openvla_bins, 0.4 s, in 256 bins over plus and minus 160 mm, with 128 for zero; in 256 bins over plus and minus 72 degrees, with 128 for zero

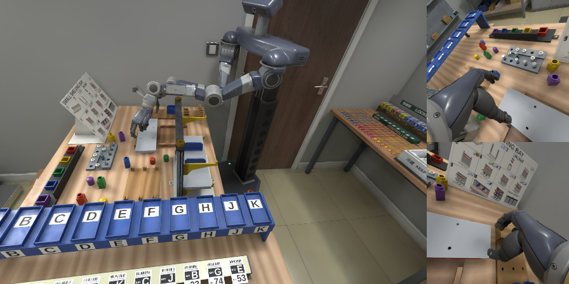R -411 -210 1362, -22 83 52, -97 -26 1, 56, tips 15 11 124, 23 82 126, 6 82 125, -10 40 66, -22 40 59. L -390 -67 1106, -16 67 72, 44 -61 66, 92, tips 15 7 124, 24 -101 125, 6 -100 125, -10 -40 65, -21 -39 60. Base. Camera 1610, 10 -79 -61

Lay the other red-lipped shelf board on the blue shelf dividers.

120 134 147 133 123 115 149 128 128 128 128 128 128 128 128 128 128 128 128 128 128 128 135 152 152 140 104 121 244 128 128 128 128 128 128 128 128 128 128 128 128 128 128 128 128 128 128
